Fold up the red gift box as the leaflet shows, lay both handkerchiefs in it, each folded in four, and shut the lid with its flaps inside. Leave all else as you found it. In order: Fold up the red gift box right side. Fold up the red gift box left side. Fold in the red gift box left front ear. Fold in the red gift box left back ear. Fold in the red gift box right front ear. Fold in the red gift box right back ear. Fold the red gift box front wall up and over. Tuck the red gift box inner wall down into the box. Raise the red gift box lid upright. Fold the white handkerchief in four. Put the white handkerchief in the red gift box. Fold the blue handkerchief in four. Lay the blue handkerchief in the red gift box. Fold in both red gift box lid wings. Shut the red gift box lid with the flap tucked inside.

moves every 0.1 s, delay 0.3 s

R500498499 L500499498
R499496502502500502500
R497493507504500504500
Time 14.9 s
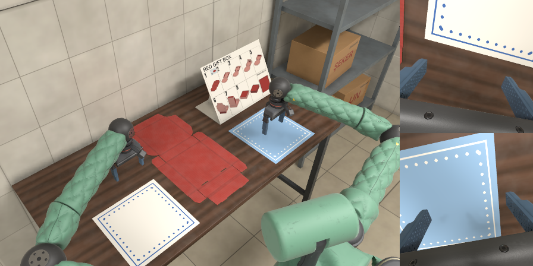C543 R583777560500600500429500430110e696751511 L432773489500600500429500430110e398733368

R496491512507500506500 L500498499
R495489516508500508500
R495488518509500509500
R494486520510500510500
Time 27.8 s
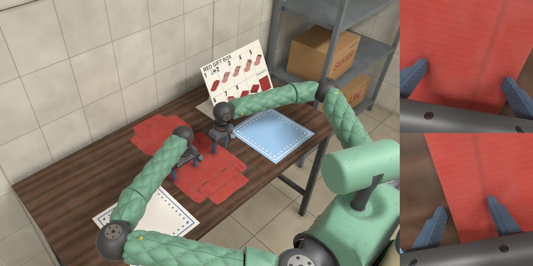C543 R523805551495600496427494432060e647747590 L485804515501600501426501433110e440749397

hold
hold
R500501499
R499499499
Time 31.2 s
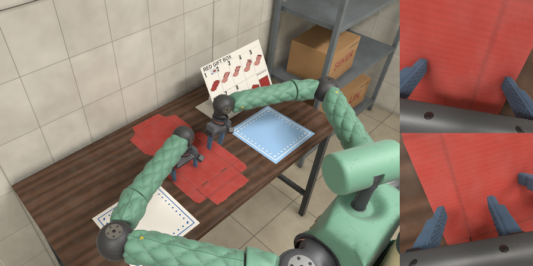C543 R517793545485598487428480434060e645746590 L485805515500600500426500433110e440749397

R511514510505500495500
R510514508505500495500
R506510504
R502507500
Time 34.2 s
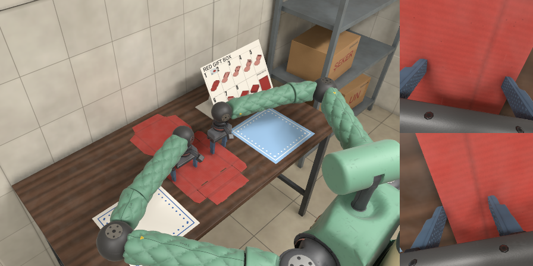C543 R522803550496600497426495433062e644747590 L484805515500600500426500433110e440749397

R496491495497500503500
R496492494e498500500
R496494495498500502500
hold
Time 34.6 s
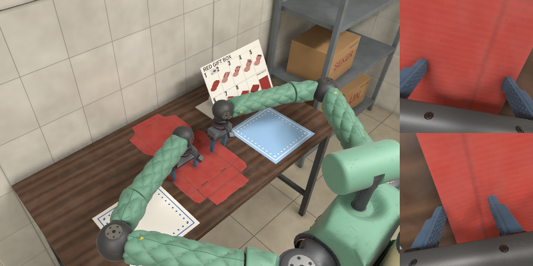C543 R521800549493600495426492433063e645747590 L484805515500600501426500433110e440749397

hold
hold
R497495495498500502500
R495492494497500503500
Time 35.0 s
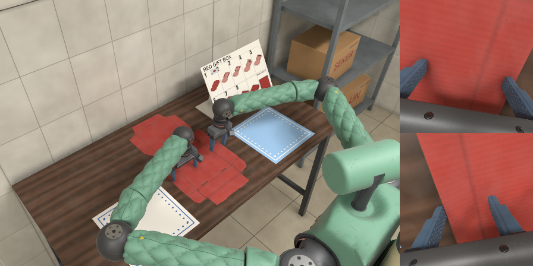C543 R521799549492599493427490433062e645746590 L484805515500600500426500433110e440748397

R494491493497500504500
R494491492496500505500
R495491494496500505500
R495492495496500504500
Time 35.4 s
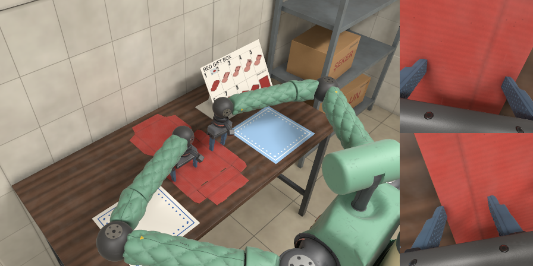C543 R520797548491599491427487433060e645746590 L484805515500600500426500433110e440748397

R494493493497500504500
R493493492497500504500
R492494492497500503500
R492496492498500502500
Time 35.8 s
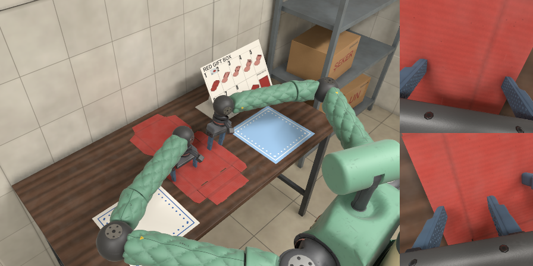C543 R517794545485598486428479434060e646747590 L484805515500600500426500433110e440748397

R492498491
R492498491
R492499492
R493500493
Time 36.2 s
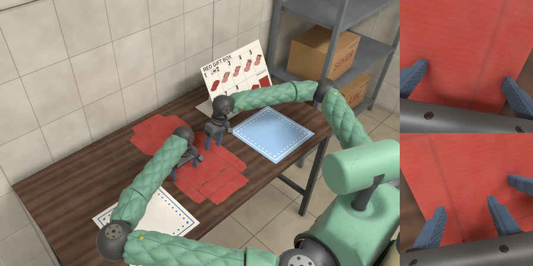C543 R514793542481597483429475435060e644748590 L484805515500600500426500433110e440748397

R495501494
R496501496
hold
hold
